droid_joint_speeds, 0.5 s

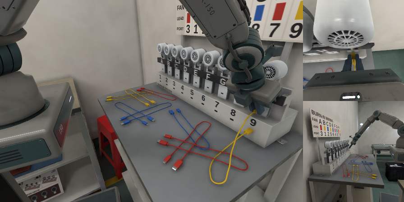R joints 37 52 22 89 15 12 -51, 715 -193 923, 56 9 -82, 17 -99 0, 11. Torso joints 583. Camera 311 -468 1173, 26 85 -46, 94 -32 -7

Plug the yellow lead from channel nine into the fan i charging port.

[-0.03, 0.01, -0.02, -0.04, 0.00, 0.02, 0.02, 1.00, 0.000]
